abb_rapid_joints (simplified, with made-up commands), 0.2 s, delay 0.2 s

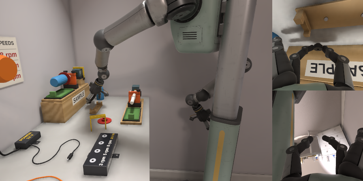R joints -42 15 -28 100 33 -94 86, -40 -223 717, -61 -17 -78, 10 -99 14, 25, tips 0 -22 145, 23 102 129, 0 21 146, -23 101 131. L joints 69 11 -104 53 -44 -33 54, 721 113 861, 52 13 -85, -28 96 -2, 20, tips 0 21 144, 23 -96 135, 0 -17 146, -23 -97 134. Torso joints 875. Base. Camera -167 845 1241, 54 -80 -27, -83 -56 -1
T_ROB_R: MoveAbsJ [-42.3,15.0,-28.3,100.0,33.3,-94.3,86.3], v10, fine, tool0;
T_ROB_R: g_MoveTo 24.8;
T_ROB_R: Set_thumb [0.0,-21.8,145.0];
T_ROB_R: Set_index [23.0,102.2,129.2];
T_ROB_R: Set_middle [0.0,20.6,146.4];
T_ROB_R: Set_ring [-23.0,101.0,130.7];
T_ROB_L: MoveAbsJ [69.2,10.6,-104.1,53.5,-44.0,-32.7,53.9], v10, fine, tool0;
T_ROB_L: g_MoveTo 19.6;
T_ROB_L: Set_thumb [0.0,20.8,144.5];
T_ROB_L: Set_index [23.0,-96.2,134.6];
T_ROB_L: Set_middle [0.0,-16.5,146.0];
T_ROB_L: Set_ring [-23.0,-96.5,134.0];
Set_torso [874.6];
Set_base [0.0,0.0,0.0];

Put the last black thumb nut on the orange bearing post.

T_ROB_R: MoveAbsJ [-42.3,15.0,-28.3,99.9,33.3,-94.3,86.3], v10, fine, tool0;
T_ROB_R: g_MoveTo 24.9;
T_ROB_R: Set_thumb [0.0,-22.0,144.6];
T_ROB_R: Set_index [23.0,101.7,130.0];
T_ROB_R: Set_middle [0.0,21.2,146.1];
T_ROB_R: Set_ring [-23.0,103.2,128.5];
T_ROB_L: MoveAbsJ [76.8,16.4,-99.1,67.7,-56.8,-35.4,61.0], v300, fine, tool0;
T_ROB_L: g_MoveTo 5.1;
T_ROB_L: Set_thumb [0.0,8.9,140.1];
T_ROB_L: Set_index [23.0,-87.0,141.0];
T_ROB_L: Set_middle [0.0,1.8,138.9];
T_ROB_L: Set_ring [-23.0,-85.3,141.0];
